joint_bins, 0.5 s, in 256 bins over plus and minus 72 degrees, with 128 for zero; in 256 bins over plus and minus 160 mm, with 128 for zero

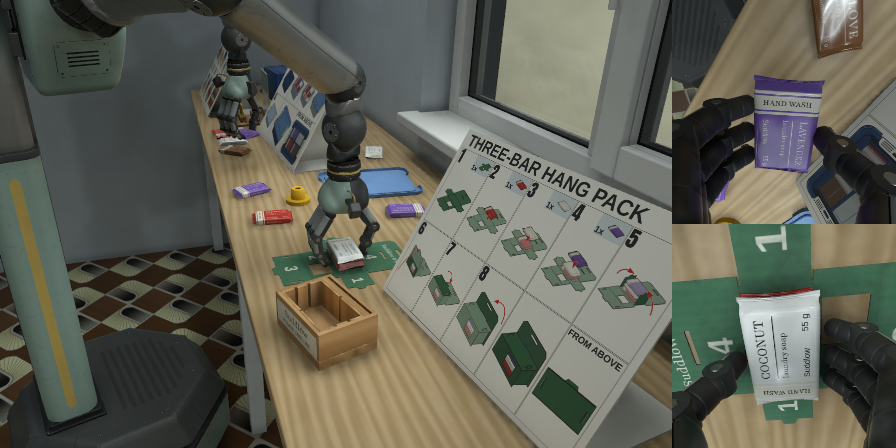R joints -40 102 6 102 -54 2 -56, 371 -546 19, -1 -1 -100, -96 28 1, 61, tips 0 -39 145, 23 40 147, 0 39 146, -23 39 146. L joints 99 18 -110 111 -71 2 18, 441 48 99, 0 0 -100, 96 28 0, 45, tips 0 32 145, 23 -30 147, 0 -30 146, -23 -30 146. Torso joints 702. Base. Camera -143 -1328 515, 49 76 -43, 84 -54 0

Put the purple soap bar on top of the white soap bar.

120 133 134 133 132 127 136 172 128 122 128 128 130 128 128 133 128 128 133 128 128 128 128 128 128 128 128 60 128 128 128 128 128 128 128 128 128 128 128 128 128 128 128 128
